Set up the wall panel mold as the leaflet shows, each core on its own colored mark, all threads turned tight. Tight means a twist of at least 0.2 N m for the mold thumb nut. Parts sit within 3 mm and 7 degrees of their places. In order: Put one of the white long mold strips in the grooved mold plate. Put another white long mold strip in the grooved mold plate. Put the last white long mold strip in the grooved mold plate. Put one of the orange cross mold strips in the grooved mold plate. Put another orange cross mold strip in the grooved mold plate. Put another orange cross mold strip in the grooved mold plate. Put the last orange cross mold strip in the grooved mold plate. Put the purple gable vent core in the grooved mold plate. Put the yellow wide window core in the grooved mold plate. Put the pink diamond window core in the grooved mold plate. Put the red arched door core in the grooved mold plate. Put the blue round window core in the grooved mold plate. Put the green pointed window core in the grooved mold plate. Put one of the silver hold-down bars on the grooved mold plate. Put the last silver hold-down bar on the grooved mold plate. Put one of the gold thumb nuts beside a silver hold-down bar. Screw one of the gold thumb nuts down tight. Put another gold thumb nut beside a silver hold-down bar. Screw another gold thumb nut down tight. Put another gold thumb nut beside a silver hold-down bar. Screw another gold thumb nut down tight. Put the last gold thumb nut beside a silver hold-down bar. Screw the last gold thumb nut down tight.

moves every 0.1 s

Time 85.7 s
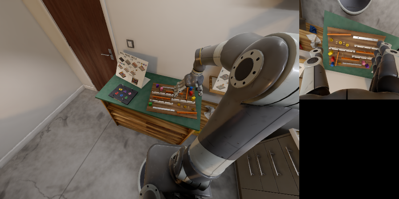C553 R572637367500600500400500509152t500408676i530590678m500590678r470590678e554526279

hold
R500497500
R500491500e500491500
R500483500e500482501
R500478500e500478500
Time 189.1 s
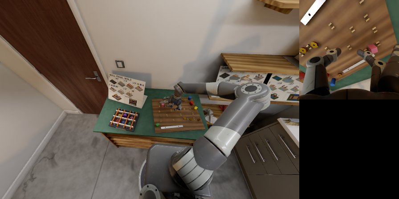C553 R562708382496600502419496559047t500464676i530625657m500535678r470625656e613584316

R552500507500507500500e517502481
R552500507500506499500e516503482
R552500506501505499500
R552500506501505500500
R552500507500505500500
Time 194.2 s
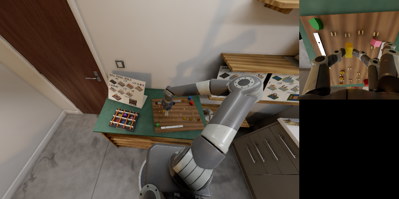C553 R538706371500600504506496600016t500478675i530607671m500518677r470594677e604580322

R448500490500515501500e473505524
R447500490500511501500e469507525
R448499491500506500500e466507525
R448500492e465508523
R448500493e464507521
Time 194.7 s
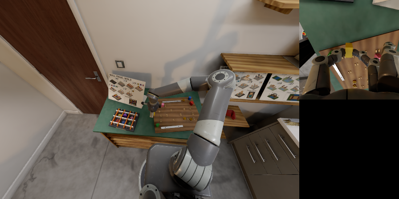C553 R509706366501600504524496597016t500478675i530607671m500518677r470594677e586583336

R448499495e462509520
R447499496e461510519
R447500497e459511517
R447500500e458510514
R447500502e456511512
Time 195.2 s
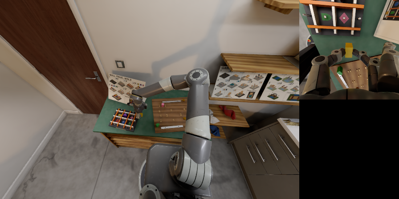C553 R479706364501600504524496597016t500478675i530607671m500518677r470594677e563588346

R448499504e456513510
R448499505501500501500e456513507
R448500507e455512504
R448500509e454513502
R448499510e454514500
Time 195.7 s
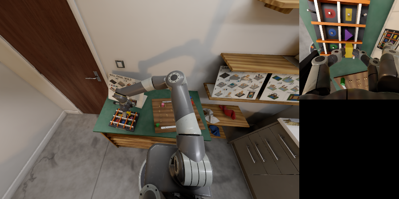C553 R450706368501600504524496597016t500478675i530607671m500518677r470594677e537595349

R450500510e454514497
R455505510e458516495
R463509508e464518495
R478511505e478515497
R491511503e490510499
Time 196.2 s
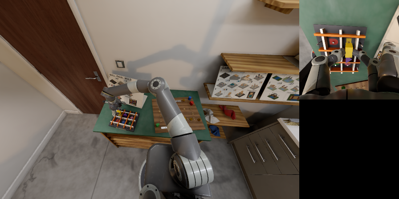C553 R428709372502600504524496597016t500478675i530607671m500518677r470594677e517604347

R498507502e498507501
Re501502501
R501500500
hold
hold
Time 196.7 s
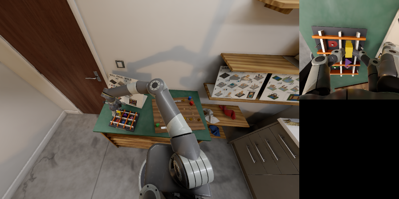C553 R427712372501600505524495597016t500478675i530607671m500518677r470594677e516606347

hold
R500505500
R500510500
R500511500
R501508501
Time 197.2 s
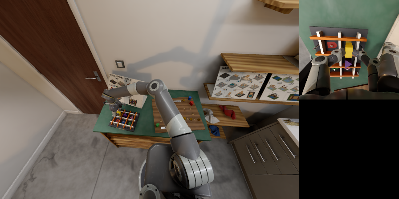C553 R427715373501600505524495597016t500478675i530607671m500518677r470594677e515608347

R501507500
R501507500
R500507500
R500506500
R500503500
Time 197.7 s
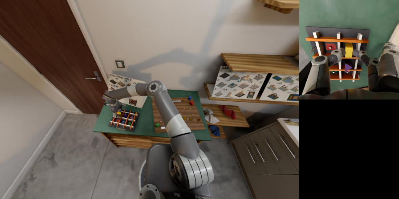C553 R428719373501600505524495597016t500478675i530607671m500518677r470594677e515610347

hold
hold
Rt500506498m500489496
Rt500499500i500501500m500499500
R500499500t500498500m500501500
R500498500t500497500m500502500
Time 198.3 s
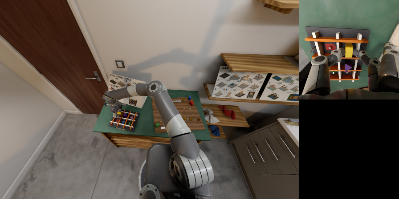C553 R427719373501600505524495597019t500477675i530607671m500519677r470594677e515610347

R500497500i500501500
R501497500
R501498500i500499501
R500499500t500501500
Rt500499500i500508494m500502500r500514493
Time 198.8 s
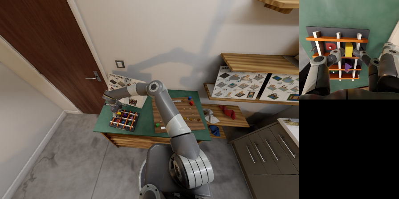C553 R428718373501600505524495597022t500475675i530607671m500521677r470594676e515609347

Ri500507495m500503500r500519489
R501498500t500495501m500506501r500518489
R505492499t500487501i500512491m500514501r500516489
R512487496r500512492
R527489491i500508494r500509493e527487506
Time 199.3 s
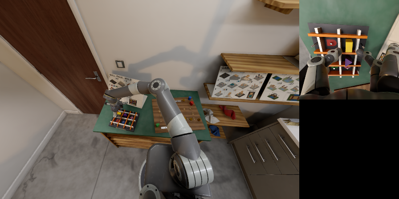C553 R431714371501600505524495597045t500465676i530618663m500534678r470621660e518606348

R541494486500501499500i500505496r500505496e539486507
R550497485499505499500i500505496r500503497e544485506
R552498486499511500500i500505495e545486504
R553499490499516500500t500499500e546486501
R554498495499520500500i500504496r500504496e544487498
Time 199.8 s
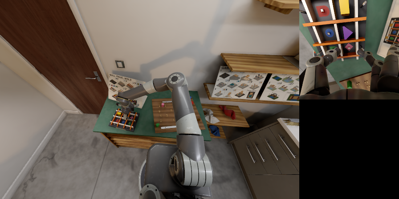C553 R459713365501600505542495591050t500462676i530621661m500536678r470622660e542598350

R553498500499524499500i500503497e544491497
R553498506499527499500i500503497
R552499512499528499500i500503497
R551499517499529499500i500503497
R550498521500530500500i500503497e538500491
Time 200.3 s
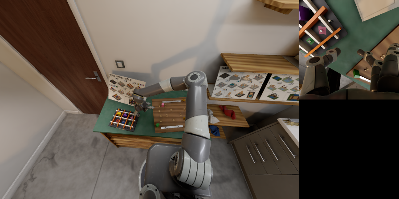C553 R488712371504600503582495557050t500462676i530619662m500536678r470622660e566593347

R549499522500530500500i500503497e537502490
R548499524499529500500i500506495e531501490
R547499527500527499500e527500490
R546499528500525499500i500508493e525501490
R545499528500524500500i500503497e524503490
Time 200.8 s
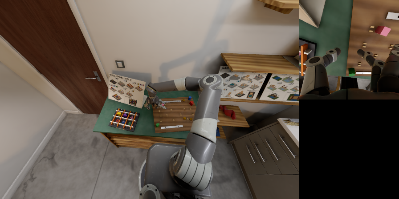C553 R514711385505600500600495507051t500462676i530625657m500536678r470622660e584594341

R545499529500521500500e521503491
R544499530500517499500e517503492
R541499528500510499500e514503493
R536499524
R526499518501500500500
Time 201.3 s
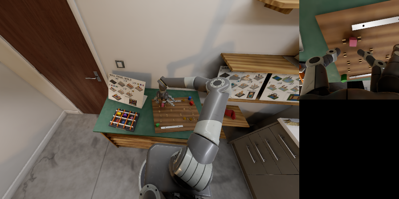C553 R536710399505600499599495485051t500462676i530624657m500536678r470622660e593596337

R517500512
R508500506
hold
R500500500
hold
R500501500t500504500m500495500r500503497
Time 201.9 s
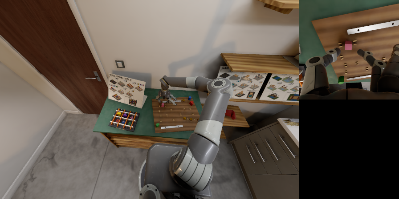C553 R540711402505600499599495486051t500462676i530624657m500536678r470622660e594596336

R499509500t500512500m500487500
R499517499500501499500t500512500
R500519499t500512500m500487500
R500517500t500505500m500494500e499513504
R500513500t500505500m500495500
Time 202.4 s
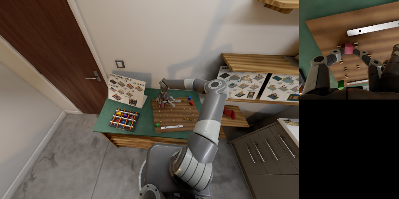C553 R539718402506600499599494485023t500475676i530624657m500521679r470621660e593601338

R500509500t500501500m500498499
R500505500500499500500t500506498i500497503m500489496r500502498
Rt500512496i500493506m500480492r500498502
Rt500515494m500476490r500494505
R500500499500501500500t500515494i500492506r500492506
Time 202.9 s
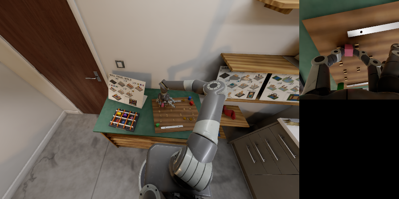C553 R539721402505600499599494486020t500476676i530619662m500519678r470618663e593603339

Rt500516494i500492506m500477490r500492506
R500500500500500500500i500492506r500494504
Ri500492505r500494504
R500498500i500492505r500495503
R500492500i500492505r500494503
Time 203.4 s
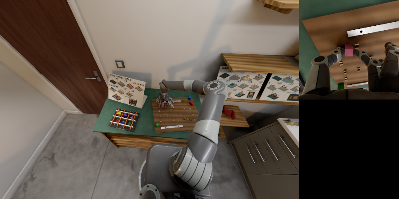C553 R539721401505600499599494485019t500476675i530607670m500519678r470608670e593602339

R498484499i500492505r500495503
R490477495i500493504r500495503
R479474491500499500500i500496502r500494503e494484499
R466481485500496500500r500497502e489489503
R456491480500492500500i500498501r500498501e483493507
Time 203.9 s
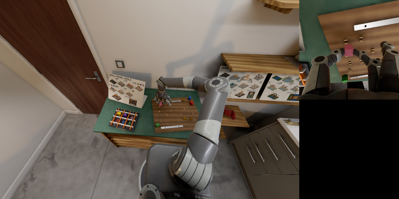C553 R530710398505600500599495488019t500476675i530599675m500519678r470600674e591595338

R452498478500488500500r500498501e478496510
R452499478499486500500r500499500e476499511
R452499478499485500500e474499511
R452500478500484500500i500499500r500499500e472500511
R452500478500483500500r500497501e472500510
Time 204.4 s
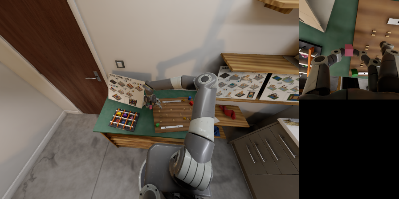C553 R504709385506600501599494514019t500476675i530597676m500519678r470598675e577594344

R452500478500482501500e470502510
R452500478500483501500i500498501r500497501e468502509
R452500478500484500500e466503508
R452500478500486500500e464503507
R453500479500488500500e464505506
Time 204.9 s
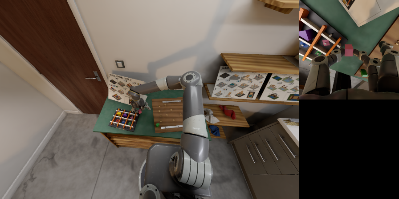C553 R477709373505600503589494544019t500476675i530595677m500519678r470594676e558595349

R457501480500492501500e465507505
R462502482500496501500e470506503
R472504487e477507502
R483506493e485508502
R493504497
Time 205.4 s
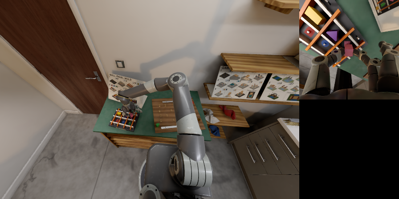C553 R459711365505600503586494551019t500476675i530595677m500519678r470594676e543598350

hold
hold
R501505499
R501510500
R501511500
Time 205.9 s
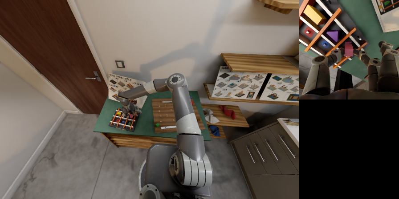C553 R459714365505600503586495551019t500476675i530595677m500519678r470594676e543600351

R500509500
R500507500
R500506500
R501507500
R500507500
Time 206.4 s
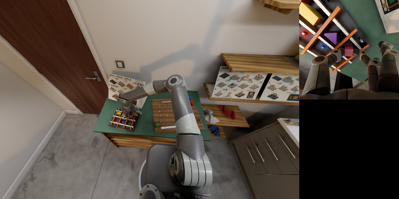C553 R459719365505600503586495551019t500476675i530595677m500519678r470594676e542603351

R500504500
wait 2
Rt500511496m500482493
R500499500t500504499m500494498
Rt500499500m500501500
R500499500t500498500m500502500
R500497500t500497500m500503500
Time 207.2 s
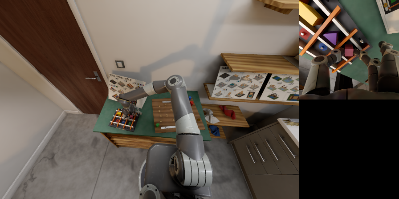C553 R459719365505600503586495551023t500475676i530595677m500521678r470594676e542603351

R500496500t500496500m500503500
hold
Rt500499500i500510495m500503500r500510495
Ri500517491r500518490
Ri500516491r500515491
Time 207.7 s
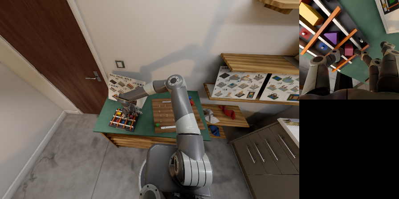C553 R459718365505600503586495551030t500472676i530603673m500525678r470603672e542602351

R500498500t500497500i500512492m500504500r500513492
R500491500t500490500i500510492m500511500r500511493
R504484500t500490500i500511492r500511492e506493499
R519484504i500509493r500508494
R536487510i500506495r500504496
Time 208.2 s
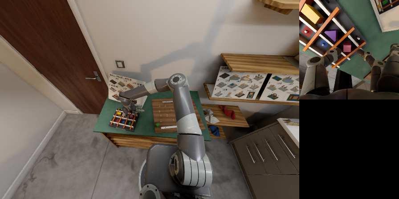C553 R462713366505600503586494551049t500463676i530621660m500535678r470620662e546599351

R546492513500499500500i500503497r500505496
R550497512499497499500r500505496e541491493
R550499512499489499500e540493492
R550500513499481499500i500501499e537491490
R551500514499475498500e534489488
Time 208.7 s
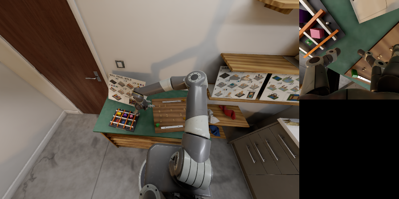C553 R489711373505600504576494565051t500462676i530624657m500536678r470623658e568592346

R551500513499472498500e532489487
R548499513499470498500e530489486
R546500512499469498500e526490486
R544501511499468498500e524491486
R542500511499468497500e523491486
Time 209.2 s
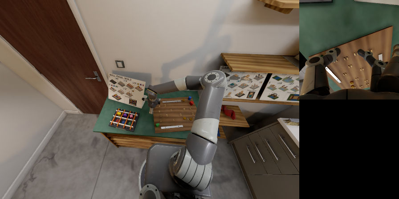C553 R515710380505600505527494596051t500462676i530624657m500536678r470623658e584587338

R541500510500468497500e521492486
R540500510501468498500e521492485
R539499510501468498500e520493485
R538500510500469498500e519494485
R538500510501469498500e520496484
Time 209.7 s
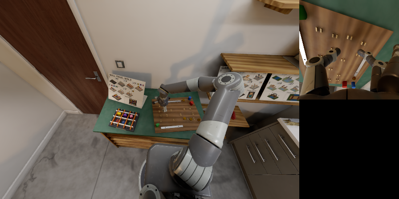C553 R537711385505599509465493594051t500462676i530624657m500536678r470623658e596583330

R538500510501468498500e521497483
R539499509501468498500e520498483
R539500510502468499500e521499482
R540500510502468499500e522502481
R540500510502469499500e522505481
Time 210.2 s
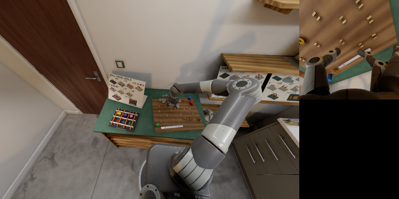C553 R559710391500599514417492555051t500462676i530624657m500536678r470623658e608582320

R540500510502470499500e521507482
R539500510502471499500e520509483
R538500510502473500500e519512484
R539500510502475500500e518514485
R541500510502475500500e517516486
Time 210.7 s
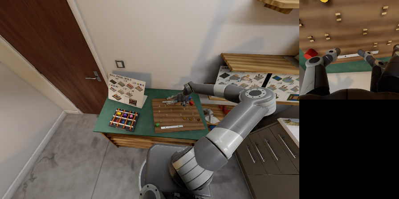C553 R581710397493599516400492504051t500462676i530624657m500536678r470623658e619588310

R543500511501475500500e515519489
R546500513501477500500e513520491
R548500513501482500500e510519494
R549500513501487500500
R545501512501493500500
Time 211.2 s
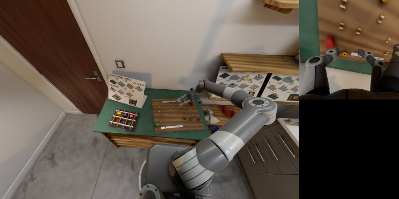C553 R606710403486598513406491466051t500462676i530624657m500536678r470623658e626599306

R538501510
R527500507
R518499505
R508500503
R502500501
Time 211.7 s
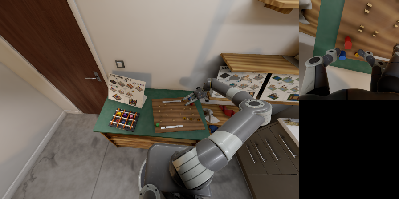C553 R620711407486598513407491464051t500462676i530624657m500536678r470623658e626603307

hold
hold
R500509500500501499500t500508500m500491500
R500517500t500512500m500488500
R499519500t500512500m500488500e501513502
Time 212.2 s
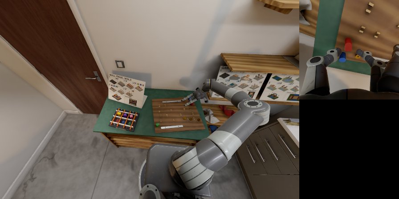C553 R620714407487598513407492465040t500467676i530624657m500530678r470623658e626605308

R500517500t500512500m500488500e502514500
R500513499t500503500i500499501m500495499r500501499e501510501
R500509500t500507498i500495504m500488496r500499501
R499505500500501499500t500503499i500500501m500495498r500501499
Rt500509497i500496504m500487496r500499501
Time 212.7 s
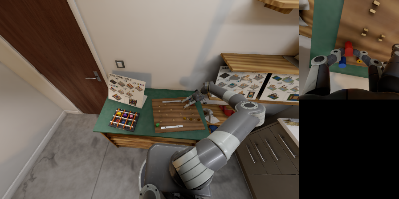C553 R620720407487598513406493466022t500476676i530622659m500521677r470622659e626609309

R500501500500500500500t500514495i500493505m500480493r500495504
R500501500500499500500t500516494m500477491r500492507
Ri500492506r500491507
R500500500500501500500t500515495i500492505r500492506
Ri500492505r500494504
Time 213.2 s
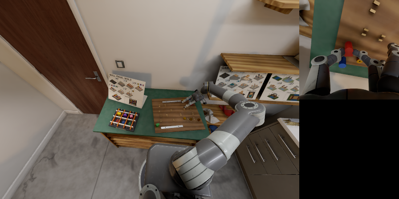C553 R620720407488598514406493466020t500476675i530613666m500520677r470611668e626609309

Ri500492505
Ri500492505
Ri500492504r500502499
Ri500507496r500504498
hold
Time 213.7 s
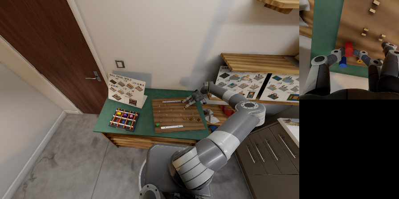C553 R620720407488598514406493466020t500477675i530603672m500520677r470606672e626609309

Rr500504498
Ri500509494r500505496
Ri500509494r500505496
Ri500509493
Ri500507494r500504497
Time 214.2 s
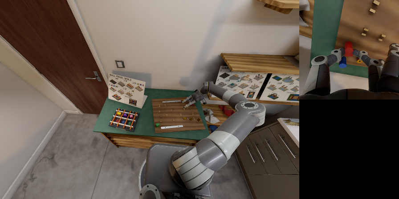C553 R620720407488598514406493466020t500477675i530619662m500520677r470608670e626609309

Rr500504497
hold
hold
Ri500503497r500504497
hold
hold
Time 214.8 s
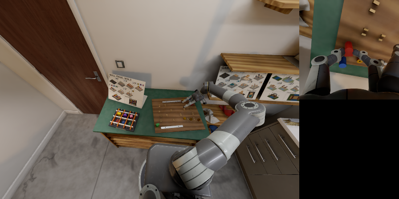C553 R620720407488598514406493466020t500477675i530625656m500520677r470607671e626609309

Rr500504498
hold
hold
Rr500505496
hold
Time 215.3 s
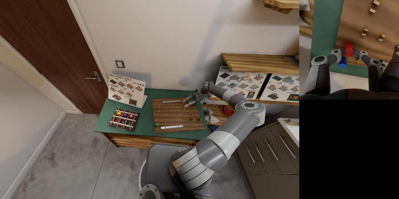C553 R620720407488598514406493466020t500477675i530626655m500520677r470611668e626609309

hold
R500493500
R498484499500499500500
R492473497
R483467495
